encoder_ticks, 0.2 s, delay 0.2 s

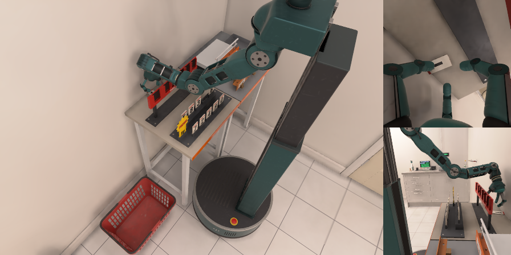R joints -1 37 62 -37 -91 -109, 578 -55 61, -7 2 -100, -26 97 4, 57, tips 0 -37 142, 32 18 143, -32 18 143. Torso joints 715. Base. Camera -11 757 1086, 24 -53 -81, -89 -45 3
2037,2464,2753,1623,1015,813,57,0,-37,142,32,18,143,-32,18,143,715,0,0,2048

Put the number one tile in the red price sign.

2040,2515,2561,1631,1054,926,57,0,-37,143,32,19,143,-32,19,143,715,0,0,2048
